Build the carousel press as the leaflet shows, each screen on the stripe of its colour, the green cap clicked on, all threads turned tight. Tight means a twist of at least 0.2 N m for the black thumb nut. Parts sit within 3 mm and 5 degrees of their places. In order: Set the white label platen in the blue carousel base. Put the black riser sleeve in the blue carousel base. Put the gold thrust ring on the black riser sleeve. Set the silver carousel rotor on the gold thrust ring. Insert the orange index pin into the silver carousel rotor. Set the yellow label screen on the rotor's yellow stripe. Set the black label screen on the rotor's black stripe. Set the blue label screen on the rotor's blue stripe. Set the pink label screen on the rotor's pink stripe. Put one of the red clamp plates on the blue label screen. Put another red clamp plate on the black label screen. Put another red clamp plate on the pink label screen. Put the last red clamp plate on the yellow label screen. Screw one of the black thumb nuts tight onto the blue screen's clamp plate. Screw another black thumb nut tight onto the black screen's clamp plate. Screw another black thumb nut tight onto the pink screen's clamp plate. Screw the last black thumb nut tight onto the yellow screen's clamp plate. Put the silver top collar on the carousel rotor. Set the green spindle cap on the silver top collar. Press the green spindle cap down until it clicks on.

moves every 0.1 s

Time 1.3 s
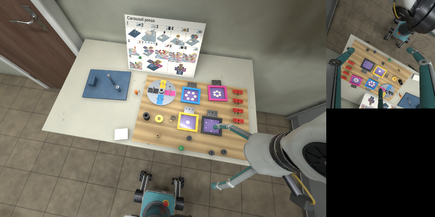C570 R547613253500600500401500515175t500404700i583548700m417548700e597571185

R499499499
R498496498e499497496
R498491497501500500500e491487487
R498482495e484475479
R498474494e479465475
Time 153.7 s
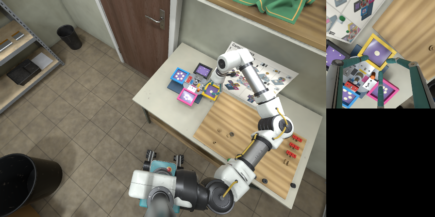C570 R575711359501600501464501407056t500451700i523513699m477514700e616653285

R567505444499476500500
R567506443499475500500
R567505443499474500500
R567506443499474500500
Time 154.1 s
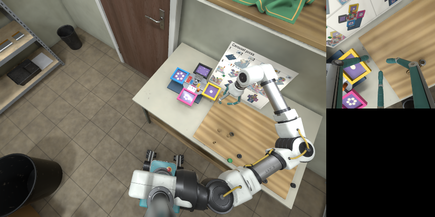C570 R598713341500600500492500400056t500451700i523513699m477514700e631655263

R567505444499474500500
R567506444499474500500
R568505444499473499500
R568505443500473499500
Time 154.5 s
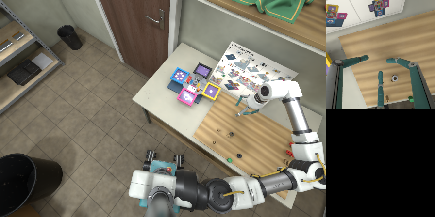C569 R620716323500600500522500402056t500451700i523513699m477514700e638655239

R568505443500473500500
R567505443500474500500
R567506444499474500500
R567505444499474499500
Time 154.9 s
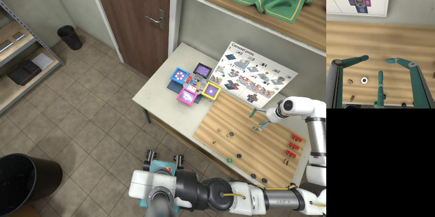C569 R643718305500600500549500413056t500451700i523513699m477514700e640654218

R567505444500473499500
R568505444500474500500e495496458
R568505443500476500500e494499464
R568506444500480500500
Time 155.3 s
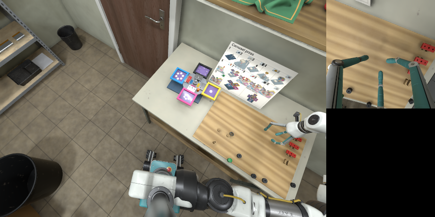C569 R663720290500600500570500428056t500451700i523513699m477514700e638652203

R567506444500483499500
R566507444500487499500
R562510447500491499500
R556515453500495499500
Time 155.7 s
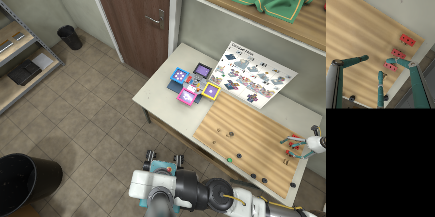C569 R685723272499600500581501441056t500451700i523513699m477514700e636651196

R540518465
R524518478
R510512490
hold
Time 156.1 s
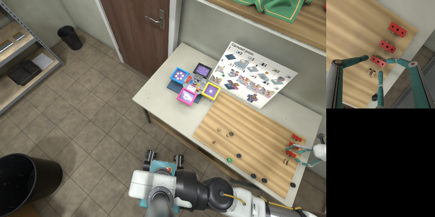C569 R696729263500600500582500442056t500451700i523513699m477514700e635651196

hold
hold
hold
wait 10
R498503500
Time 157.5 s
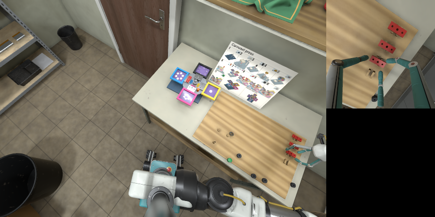C569 R696729263500600500582500442056t500451700i523513699m477514700e636651196

R497507500
R497511500
R498511499
R499508499
